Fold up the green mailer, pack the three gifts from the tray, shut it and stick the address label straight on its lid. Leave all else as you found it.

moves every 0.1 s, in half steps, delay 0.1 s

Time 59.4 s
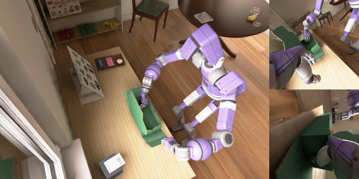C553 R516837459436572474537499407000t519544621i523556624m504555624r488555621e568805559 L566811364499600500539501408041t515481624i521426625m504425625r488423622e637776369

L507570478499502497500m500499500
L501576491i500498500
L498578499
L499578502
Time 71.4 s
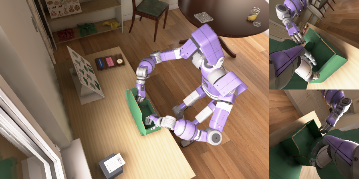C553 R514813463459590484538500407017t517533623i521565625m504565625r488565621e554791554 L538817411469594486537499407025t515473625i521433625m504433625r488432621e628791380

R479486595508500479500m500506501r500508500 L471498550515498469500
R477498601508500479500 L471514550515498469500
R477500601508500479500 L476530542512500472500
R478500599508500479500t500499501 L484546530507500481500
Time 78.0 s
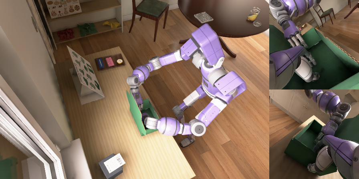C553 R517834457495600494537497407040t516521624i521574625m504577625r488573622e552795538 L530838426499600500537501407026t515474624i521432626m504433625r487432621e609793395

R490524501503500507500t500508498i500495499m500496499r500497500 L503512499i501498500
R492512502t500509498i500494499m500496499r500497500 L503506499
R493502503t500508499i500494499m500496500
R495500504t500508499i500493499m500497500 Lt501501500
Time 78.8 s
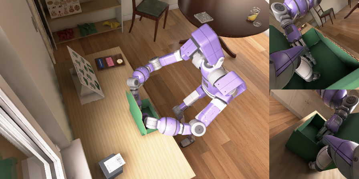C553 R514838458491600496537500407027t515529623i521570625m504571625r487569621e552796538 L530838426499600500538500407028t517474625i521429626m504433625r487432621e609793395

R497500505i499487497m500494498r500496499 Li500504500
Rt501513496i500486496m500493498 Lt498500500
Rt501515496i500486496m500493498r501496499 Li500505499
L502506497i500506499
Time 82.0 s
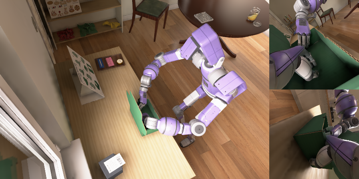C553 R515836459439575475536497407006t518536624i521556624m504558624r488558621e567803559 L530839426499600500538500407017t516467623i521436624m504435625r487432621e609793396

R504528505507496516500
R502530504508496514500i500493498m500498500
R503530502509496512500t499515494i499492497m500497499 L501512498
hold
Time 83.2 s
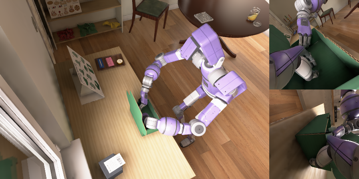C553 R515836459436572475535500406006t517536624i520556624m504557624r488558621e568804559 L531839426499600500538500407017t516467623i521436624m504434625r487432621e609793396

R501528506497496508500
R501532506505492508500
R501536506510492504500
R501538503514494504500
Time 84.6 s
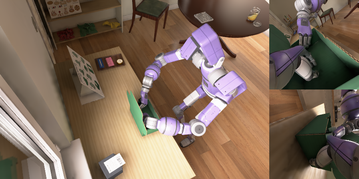C553 R515836459435573478536504407007t517535624i521557625m504557625r488558621e567804558 L531839426499600500538500407017t516467623i521435624m504434625r487432621e609793396

Rt500499500i500502500m500503500r500503500
Rt500499500i500502500
hold
Rr500501500
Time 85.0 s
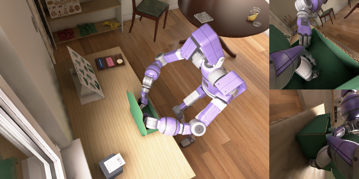C553 R515836459435572478536504407012t517533624i521559625m504560624r488561621e567804558 L531839426499600500538500407017t516467623i521435624m504434625r487432621e609793396

R501508506 L502492497t499506501
R501488506 L502458497t499507501i500496501m500497500r500499500
R504470505t499494500i500506500m500505500r500505500 L499422497502494501500t500506500i500496500m500497500r500498500
R507460504t499491500i500509500m500509500r500509501 L501404498503484502500t500504500i500497500m500497500r500498500
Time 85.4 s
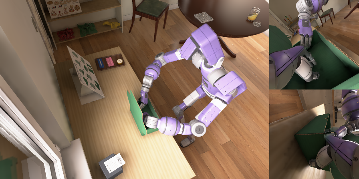C553 R515834460434572478536504407012t517533624i521560625m504560624r488561621e567804559 L531833426500600500538500407026t515473624i521432625m504432625r487432621e609792394

R510462506497500501500i500508500 L510410492502476504500r500498500
R510462506498504496500t499495500i500505500 L522414483504468505500
R511464505495512490500m500502501 L541430472506464506500
R510464504492520483500 L558454460506462506500
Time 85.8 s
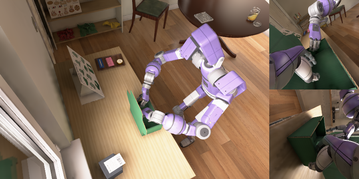C553 R517826461435572477535502406030t515524624i521569625m504569625r488570622e566801561 L534815424496600502555504416031t515476624i521430625m504430625r487429622e613789388

R508462505490526478500 L570474452506462506500
R507462507490528478500 L574484449506464506500
R506462513490528478500 L578488447506464506500
R504466517490528478500 L577492449507464504500e613486462
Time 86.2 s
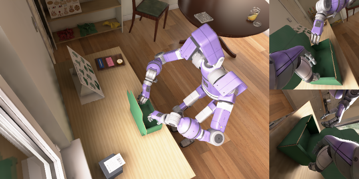C553 R519817463444581484514490401031t515524624i521570625m504570625r488570622e566802559 L550809412490599504577511437031t515476624i521430625m504430625r487429622e638790376

R501468522490528478500 L576492450507464504500
R499472525489526476500 L577492449504462505500
R496474528489526476500 L579492448504462505500
R494478532490526478500 L577492449506462506500
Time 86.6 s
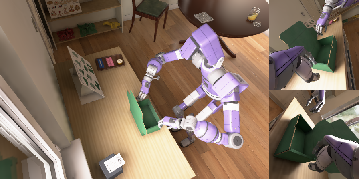C553 R520812467454588487495482402031t515524624i521570625m504570625r488570622e566802560 L564807403485599504589515457031t515476624i521430625m504430625r487429622e656786371

R494482529491524480500 L566492454504468505500
R495490523494518487500e507504504 L549494467502478504500
R495496516496514491500 L535496475502482501500
R494498513496512491500 L531498477502484501500e534354491
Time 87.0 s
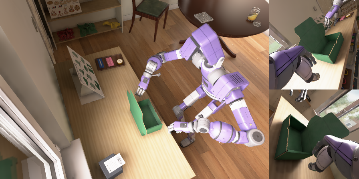C553 R519809473463592488476478405031t515524624i521570625m504570625r488570622e568803562 L577805394481598503596520478031t515476624i521430625m504430625r487429622e681766368

R495494516496510491500 L528498482502486501500e513306494
R493494522496514488500 L525496487502490501500e497332505
R491490530492520483500 L512498496e489418507
R491490534489526479500
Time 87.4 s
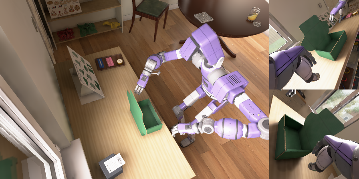C553 R518807478471595488464477409031t515524624i521570625m504570625r488570622e569802564 L581804391480598503597521485031t515476624i521430625m504430625r487429622e682736368

R489490536490526478500
R489490536490526478500
R488490538490528478500
R491492530493522481500
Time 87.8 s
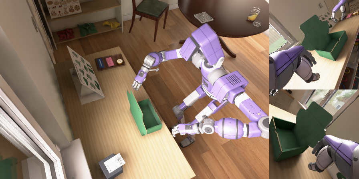C553 R516805485484598485444478420031t515524624i521570625m504570625r488570622e570802566 L581804391480598503597521486031t515476624i521430625m504430625r487429622e682736368

R495494516
hold
R500500500500500500500
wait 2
L502500501
R500502500
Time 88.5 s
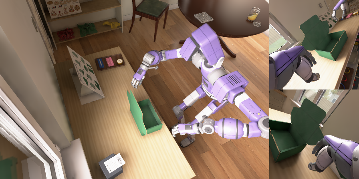C553 R516804487487598484439479423031t515524624i521570625m504570625r488570622e570801567 L581804391480598503597521486031t515476624i521430625m504430625r487429622e682736368

L502500501
hold
hold
hold
B501498500
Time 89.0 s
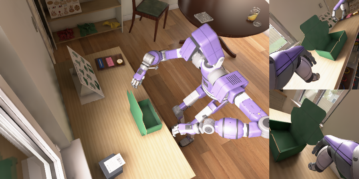C553 R516804487487598484440479423031t515524624i521570625m504570625r488570622e570801567 L581804391480598503597521485031t515476624i521430625m504430625r487429622e682736368

B505493500
B512484500
B518476501
L494500501500500500500 B523470501
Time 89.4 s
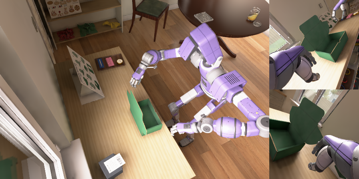C553 R510804490487598484440479423031t515524624i521570625m504570625r488570622e564801570 L576804394479598503597521486031t515476624i521430625m504430625r487429622e676736372

B525468501
B525467501
B523470501
B519475500
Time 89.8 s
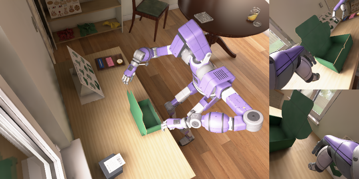C553 R495805498488598484440479423031t515524624i521570625m504570625r488570622e549801578 L561804402479598503597521486031t515476624i521430625m504430625r487429622e662735379

B514481500
B507490500
hold
hold
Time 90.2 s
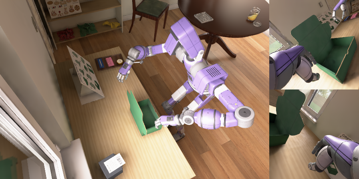C553 R489805501488598483440479423031t515524624i521570625m504570625r488570622e543801581 L555804405480598503597521486031t515476624i521430625m504430625r487429622e656735383

hold
hold
hold
hold
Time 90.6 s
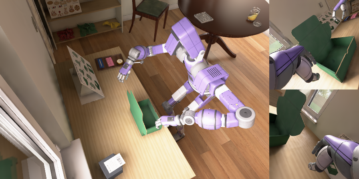C553 R489804501488598484440479423031t515524624i521570625m504570625r488570622e544801581 L555804405479598503597521486031t515476624i521430625m504430625r487429622e656735382

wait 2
Rt500496501i501506502m500502500r500499499
Rt500485503i501517503m500511502r500488493
Rt500474501i502528501m501524502r501474476
Rt500471498i502527498m502529500r502472456
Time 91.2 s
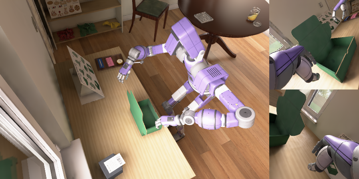C553 R489804501488598484440479423043t515518626i521577627m504574626r488566620e544801581 L555804405479598503597521486031t515476624i521430625m504430625r487429621e656735382

Rt500479496i502518496m502524498r501484459
Rr501497472
Rr501500491
Rr500501495
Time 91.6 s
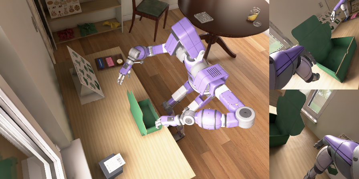C553 R489804501488598484440479423096t515489623i523602625m506605626r490539571e544801581 L555804405479598503597521486031t515476624i521430625m504430625r487429622e656735382

hold
hold
R499502506500502500500t500502501i500501500
R491510544502508497500t500510502i500497500m500494500
R487520586503516495500m500490500
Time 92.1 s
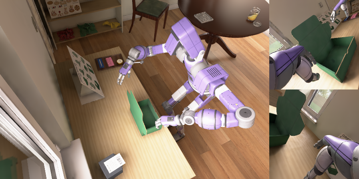C553 R489805501487598484439479423096t515488623i523603625m506606626r490540567e544801581 L555804405479598503597521486031t515476624i521430625m504430625r487429622e656735382

R482524609506520494500i500496500m500496500
R481526613506522494500i500496500m500496500e551486555
R481526610506520494500t500503500i500498500m500499500r500500499e549490542
R481526610507520493500t500500499e549494535
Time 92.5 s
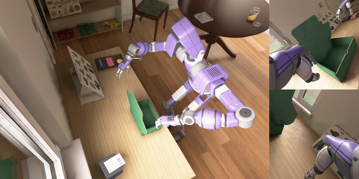C553 R486810524490599489428485432084t515498625i523596626m506598626r490540566e556798595 L555804405479598503597521486031t515476624i521430625m504430625r487429622e656735382

R481524610507520493500t500499500
R481526610507522493500t500505501i500497501m500496500
R481526610506522494500t500502500i500499500m500498500
R480526608506522494500t500502500
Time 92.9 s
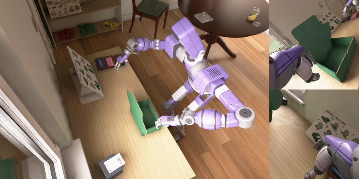C553 R482815547494600494418491443080t515501625i523595626m506595626r490540566e564797600 L555804405479598503597521486031t515476624i521430625m504430625r487429622e656735382

R480526612506522494500t500508500i500497500m500497500r500500498
R481526610507520493500t500499500i501500500m500498500r500500501
R481526610507520493500t500501500i500499500r500500501
R482524604506520494500t500495500
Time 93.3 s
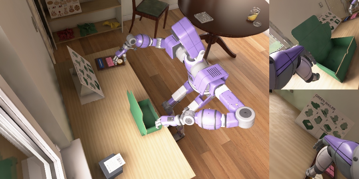C553 R478821570498600498410497456075t515504625i524594626m506593626r490540565e568795602 L555804405479598503597521486031t515476624i521430625m504430625r487429622e656735382

R489516566505514496500
R496506526
hold
hold
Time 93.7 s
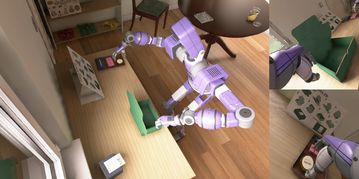C553 R476823582500600500407500463078t515500625i523593626m506593626r490540566e568794603 L555804405479598503597521486031t515476624i521430625m504430625r487429621e656735382

hold
hold
R473500521
R445500543
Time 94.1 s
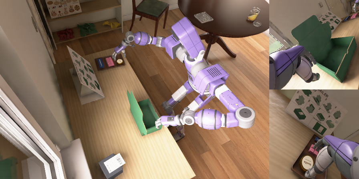C553 R475823583500600500407500463078t515500625i523593626m506593626r490540566e567793603 L555804405479598503597521486031t515476624i521430625m504430625r487429622e656735382

R429500557
R436500554
R460498534
hold
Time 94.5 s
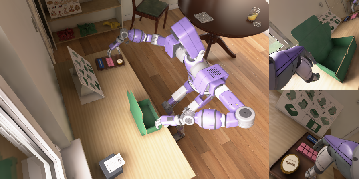C553 R462823593501600500407501463078t515500625i523593626m506593626r490540566e556787603 L555804405479598503597521486031t515476624i521430625m504430625r487429622e656735382

R499500502
hold
R504504498i500499500m500498500
R528518477t500502500i500497500m500496500
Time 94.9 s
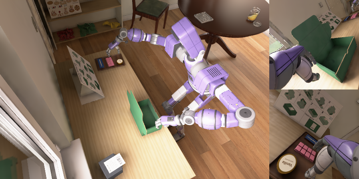C553 R462823593500600500407500463078t515500625i523593626m506593626r490540566e556787603 L555804405479598503597521486031t515476624i521430625m504430625r487429622e656735382

R553536457
R568544448i500497500
R566544447t500502500e563550490
R543536465
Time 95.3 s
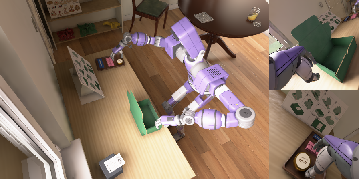C553 R474831584500600501407500463072t515503625i523590626m506589626r490540566e568796602 L555804405479598503597521486031t515476624i521430625m504430625r487429622e656735382

R515528488t500498500i500501500
R501522498t500502500i500499500m500498500r500500499
R500520500t500499500i501500500m501500500r501500500
R500512500t500502500m500501500
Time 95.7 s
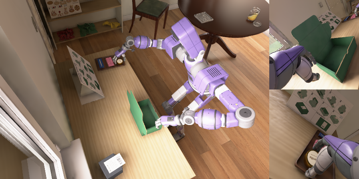C553 R476836582500600500407500463071t515503625i523589626m506588626r490540566e571799601 L555804405479598503597521486031t515476624i521430625m504430625r487429622e656735382

Rm500499500
Rt500506500i499498500m500497499r500500498
Ri499497500m500495499r499500497
Rt500509500i499495500m500494499
